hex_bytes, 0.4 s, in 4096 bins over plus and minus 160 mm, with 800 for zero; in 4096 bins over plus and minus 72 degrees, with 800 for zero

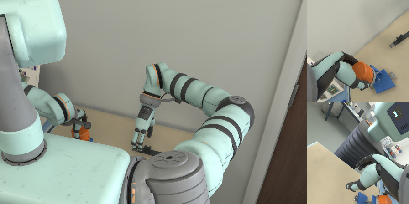R -19 745 728, -2 100 0, -47 -1 -88, 50, tips 12 8 105, 18 70 105, 3 70 106. L -228 779 801, 0 100 0, -12 0 -99, 51, tips 13 -7 104, 18 -70 105, 3 -70 106. Base. Camera 931, 1 63 78, 100 -1 0

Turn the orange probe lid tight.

80080080080080080060280080080080080080080080080080280A8068037FE9EA91780D7837E98018297F77FE7E07F2800800800
